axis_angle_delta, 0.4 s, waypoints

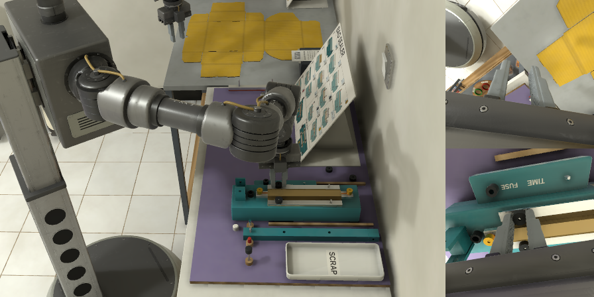R 458 -413 897, 0 0 -100, 88 -47 0, 19. L 510 340 985, 0 0 -100, 99 11 0, 28. Base. Camera -154 -1331 1973, 33 68 -65, 88 -48 -6

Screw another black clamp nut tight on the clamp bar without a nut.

right position: 0.0 0.0 0.1; rotation: 0.00 0.00 -1.00 57.3; gripper: 0.0
left position: 0.0 0.0 0.0
base: 0.0 0.0 0.0
